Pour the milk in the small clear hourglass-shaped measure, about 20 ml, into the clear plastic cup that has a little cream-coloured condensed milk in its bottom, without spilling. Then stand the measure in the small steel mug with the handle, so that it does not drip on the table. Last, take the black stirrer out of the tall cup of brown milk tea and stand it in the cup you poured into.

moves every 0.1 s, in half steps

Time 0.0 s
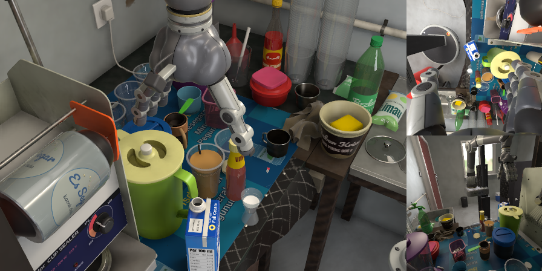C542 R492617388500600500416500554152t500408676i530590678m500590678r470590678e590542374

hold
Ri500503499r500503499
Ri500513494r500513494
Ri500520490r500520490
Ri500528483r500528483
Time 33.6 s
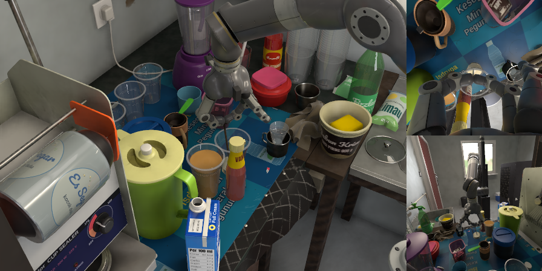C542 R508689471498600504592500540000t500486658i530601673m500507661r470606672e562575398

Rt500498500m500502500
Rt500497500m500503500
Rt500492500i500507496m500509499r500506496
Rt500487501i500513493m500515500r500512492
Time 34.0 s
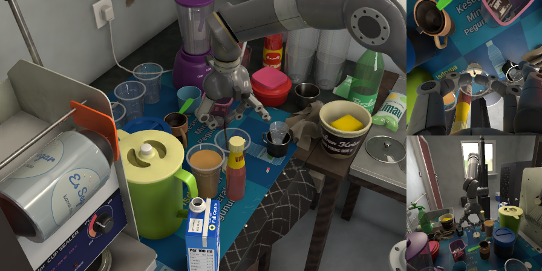C542 R508689471498600504592500540007t500482659i530604671m500512660r470609669e562575398

Rt500491500i500514491m500513500r500512491
Rt500495499i500513491r500511491
Ri500511492r500509493
Ri500509493r500509492
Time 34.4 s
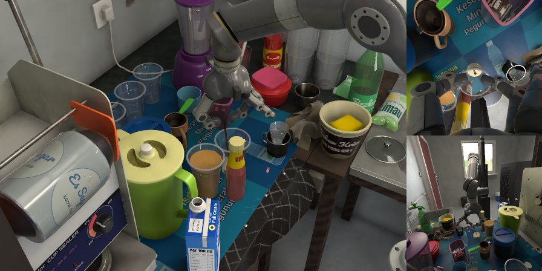C542 R508689471498600504592500540025t500475658i530621660m500523660r470621661e562575398

Ri500506496r500505495
hold
Rr500501499
hold
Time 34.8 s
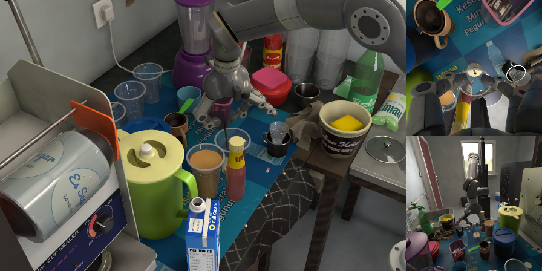C542 R508689471498600504592500540025t500475658i530624657m500523660r470624657e562575398

hold
R500494500
R500488500
R502472500
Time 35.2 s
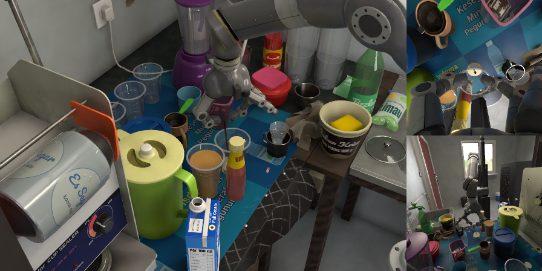C542 R508687471498600504592500539025t500475658i530624657m500523660r470625657e563574398

R502458500
R502438498
R502426496
R509418489
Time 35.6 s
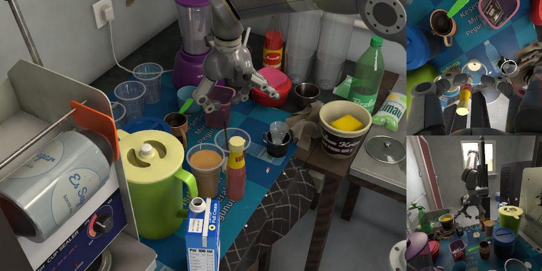C542 R508673470498600504592500540025t500475658i530624657m500523660r470625657e566569395

R520420478
R532426463
R541436452
R541446450
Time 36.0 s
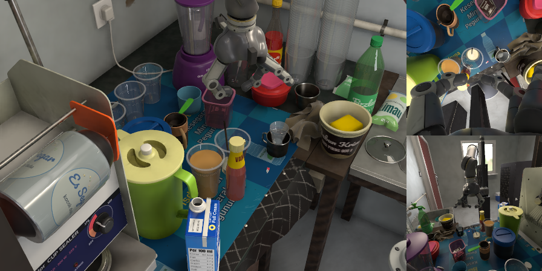C542 R514659463498600504592500540025t500475658i530624657m500523660r470625657e573557387

R536456455
R527470468
R516482479
R507494491
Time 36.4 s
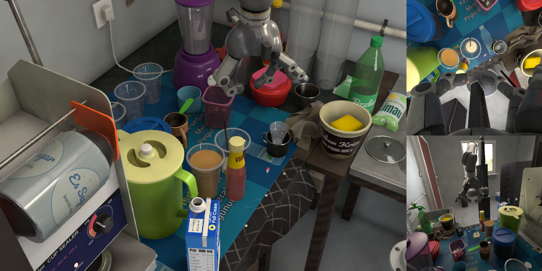C542 R520651455498600504592500540025t500475658i530624657m500523660r470625657e580549380

hold
hold
hold
hold
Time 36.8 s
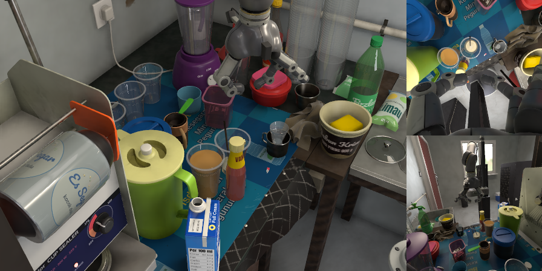C542 R520652455498600504592500540025t500475658i530624657m500523660r470625657e580549380

hold
hold
hold
hold
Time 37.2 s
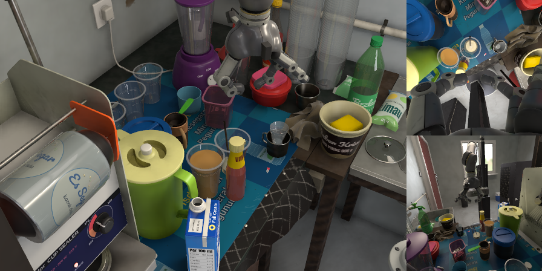C542 R520652455498600504592500540025t500475658i530624657m500523660r470625657e580549380

hold
hold
hold
hold
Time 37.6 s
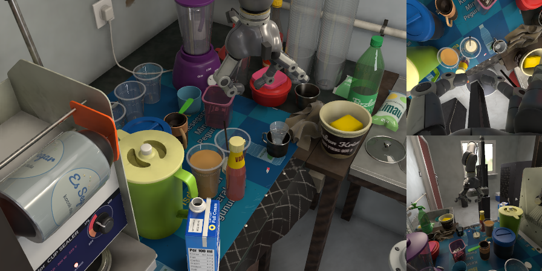C542 R520652455498600504592500540025t500475658i530624657m500523660r470625657e580549380

hold
hold
hold
hold
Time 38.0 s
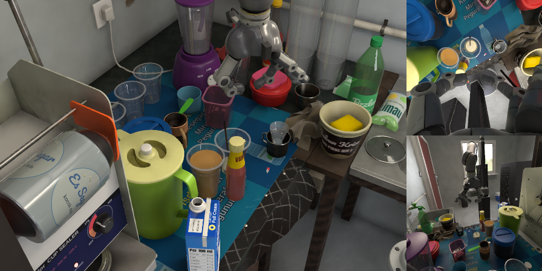C542 R520652455498600504592500540025t500475658i530624657m500523660r470625657e580549380

done
